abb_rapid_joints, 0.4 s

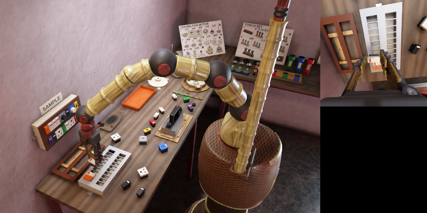R joints -30 39 24 67 -1 49 -55, 648 350 111, 1 0 -100, -100 9 -1, 43. Torso joints 262. Base. Camera -47 1026 1122, 35 -72 -61, -90 -44 0
MoveAbsJ [-29.6,38.9,24.5,67.0,-0.6,48.8,-54.8], vmax, fine, tool0;
g_MoveTo 42.7;
Set_torso [261.6];
Set_base [0.0,0.0,0.0];

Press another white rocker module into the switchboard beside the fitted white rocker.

MoveAbsJ [-31.2,40.1,24.9,66.5,0.2,47.8,-58.8], vmax, fine, tool0;
g_MoveTo 32.8;
Set_base [-0.1,0.1,0.0];
